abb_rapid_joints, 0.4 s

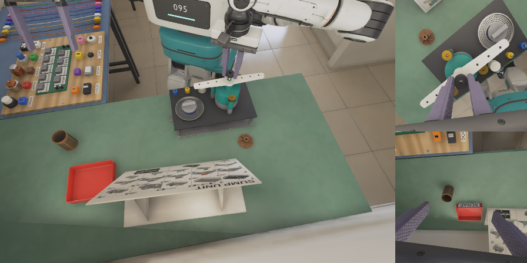R joints 151 75 -111 116 -71 91 -154, 418 -320 1124, 46 14 -88, -30 95 0, 128. L joints 128 60 -90 135 -53 99 78, 263 216 1034, 0 0 -100, 0 -100 0, 26. Torso joints 301. Base. Camera 747 300 1572, -41 -18 -90, -35 94 -3
T_ROB_R: MoveAbsJ [151.0,74.8,-111.4,116.3,-71.5,90.8,-154.5], vmax, fine, tool0;
T_ROB_R: g_MoveTo 128.0;
T_ROB_L: MoveAbsJ [128.0,59.8,-90.1,134.6,-52.9,99.5,77.9], vmax, fine, tool0;
T_ROB_L: g_MoveTo 26.4;
Set_torso [301.2];
Set_base [0.0,0.0,0.0];

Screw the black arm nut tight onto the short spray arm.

T_ROB_L: MoveAbsJ [127.7,60.2,-90.2,135.1,-53.2,99.1,77.8], vmax, fine, tool0;
T_ROB_L: g_MoveTo 14.7;
